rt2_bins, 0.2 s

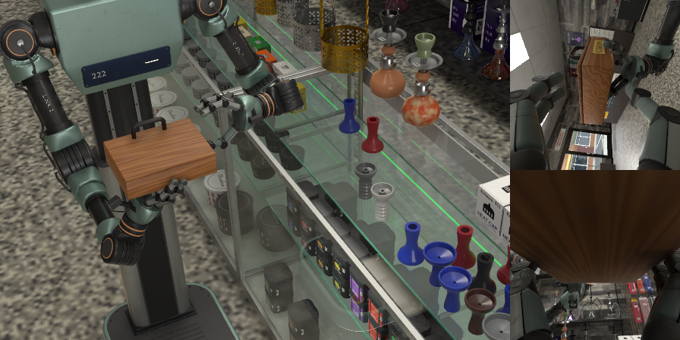R 513 -30 1304, -1 57 82, 100 6 -3, 126, tips 0 -83 141, 12 85 139, -12 81 142. L 454 86 1322, 23 -97 5, -6 -6 -100, 82, tips 0 50 146, 12 -49 147, -12 -49 147. Camera 1886 -327 2253, -77 28 -58, 39 92 -7

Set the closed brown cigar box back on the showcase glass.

0 128 128 128 128 128 128 0 128 128 128 128 128 128 128 128 128 132 112 129 128 128 128 89 128 128 128 128 128 128 128 128 128
